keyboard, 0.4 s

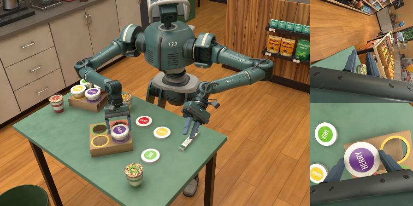R -225 945 1114, 5 94 -33, -98 -1 -17, 86. L 84 809 910, -38 41 -83, -73 -69 -1, 24. Base. Camera 1048, -4 58 81, 100 6 0

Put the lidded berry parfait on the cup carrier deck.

R> r1 z15
